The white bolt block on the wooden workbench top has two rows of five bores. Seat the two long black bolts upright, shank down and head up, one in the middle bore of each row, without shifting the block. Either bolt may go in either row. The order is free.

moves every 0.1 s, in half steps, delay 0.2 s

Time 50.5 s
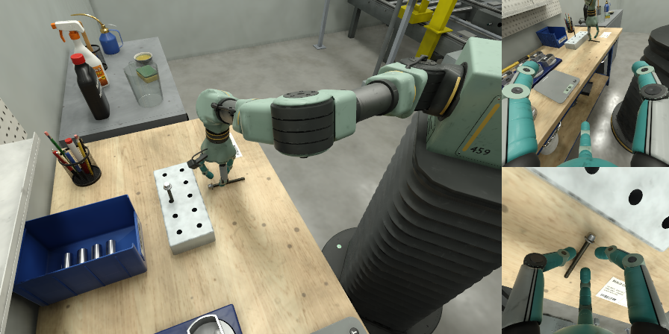C547 R479659390494600498466500594034t500475646i522513646m478513646e523571342 L611610269425535556546466582142t500582647i571459647m429459647e707625269

R502530501
R502518499500500500500
R502508501
hold
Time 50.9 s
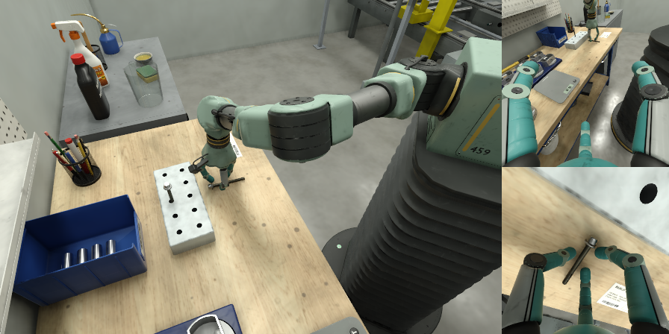C547 R479664390494600498466500594034t500475646i522513646m478513646e522575343 L611610269425535556546466582142t500582647i571459647m429459647e707625269

Rt500503500i497498500m503499500
Rt500504500m503498500
Rt500504500i496498500m503498501
Rt500504500i496498500m503498501
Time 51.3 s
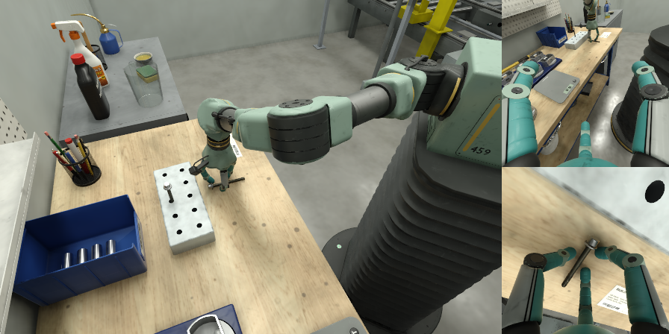C547 R479665390495600498466500594033t500476646i521512646m479512646e522575343 L612610269425535556546466582142t500582647i571459647m429459647e707625269

Rt500504500i496498500m503498501
Rt500504500i496498500m503498500
Rt500504500i496498500m504498500
Rt500504500i496498500m504498500
